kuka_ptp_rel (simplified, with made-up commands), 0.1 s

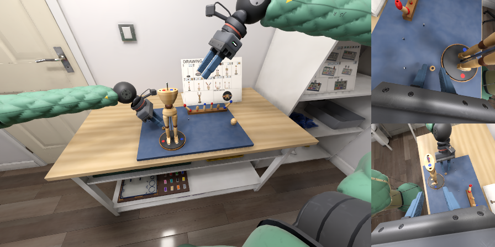R joints 138 68 -112 128 -48 66 -26, 548 -213 339, 7 57 -82, 99 -13 -1, 48. L joints 93 38 -96 115 -75 53 -26, 659 -48 71, -7 -57 -82, -99 13 0, 31. Torso joints 457. Camera 142 -27 486, 73 -22 -65, -29 -96 0

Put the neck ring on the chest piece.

L: PTP_REL {A1 -0.02, A2 -0.01, A3 -0.02, A4 0.03, A5 -0.06, A6 -0.04, A7 0.05}
